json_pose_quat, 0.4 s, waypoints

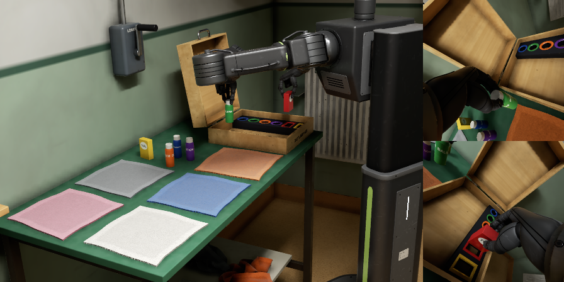R 454 -32 987, 0 0 -100, 88 47 0, 17, tips 14 22 105, 20 52 106, 6 52 105, -9 36 47, -18 35 43. L 455 247 1014, 0 0 -100, -99 12 0, 17, tips 13 -23 104, 20 -53 106, 5 -53 105, -9 -35 47, -18 -35 43. Base. Camera -1135 1307 1532, 80 -49 -33, -54 -84 -4
{"right": {"position": [0.454, -0.032, 0.987], "rotation": [0.002, -0.516, -0.856, -0.001], "gripper": 0.017, "thumb": [0.014, 0.022, 0.105], "index": [0.020, 0.052, 0.106], "middle": [0.006, 0.052, 0.105], "ring": [-0.009, 0.036, 0.047], "little": [-0.018, 0.035, 0.043]}, "left": {"position": [0.455, 0.247, 1.014], "rotation": [0.001, -0.664, 0.748, 0.002], "gripper": 0.017, "thumb": [0.013, -0.023, 0.104], "index": [0.020, -0.053, 0.106], "middle": [0.005, -0.053, 0.105], "ring": [-0.009, -0.035, 0.047], "little": [-0.018, -0.035, 0.043]}, "base": [0.000, 0.000, 0.000]}

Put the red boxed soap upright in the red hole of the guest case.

{"right": {"position": [0.453, -0.031, 0.988], "rotation": [0.000, -0.518, -0.855, 0.000], "gripper": 0.003, "thumb": [0.015, 0.038, 0.100], "index": [0.019, 0.043, 0.103], "middle": [0.005, 0.045, 0.102], "little": [-0.018, 0.034, 0.044]}, "left": {"position": [0.454, 0.248, 1.014], "rotation": [0.002, -0.668, 0.744, -0.002], "gripper": 0.003, "thumb": [0.015, -0.038, 0.100], "index": [0.019, -0.044, 0.102], "middle": [0.005, -0.046, 0.102], "ring": [-0.008, -0.034, 0.048], "little": [-0.018, -0.034, 0.044]}, "base": [0.006, -0.020, -0.028]}
